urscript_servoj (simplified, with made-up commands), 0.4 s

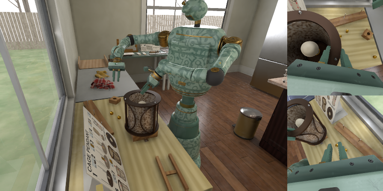R joints 66 79 -75 111 -104 50 -25, 480 -333 286, 48 41 -78, 64 -77 0, 20. L joints 73 10 -90 102 -159 75 27, 437 -122 252, 40 -47 -79, -77 -64 -1, 32. Torso joints 427. Base. Camera 1152 499 698, -68 -58 -45, -66 75 2
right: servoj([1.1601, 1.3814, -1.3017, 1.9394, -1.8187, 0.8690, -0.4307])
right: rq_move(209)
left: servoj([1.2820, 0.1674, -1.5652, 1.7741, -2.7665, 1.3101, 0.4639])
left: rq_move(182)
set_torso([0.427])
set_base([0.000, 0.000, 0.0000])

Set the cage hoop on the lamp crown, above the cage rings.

right: servoj([1.1599, 1.3810, -1.3018, 1.9386, -1.8182, 0.8688, -0.4313])
left: servoj([1.2744, 0.1636, -1.5753, 1.7681, -2.7854, 1.3069, 0.4692])
left: rq_move(254)
set_base([0.000, 0.000, -0.0001])
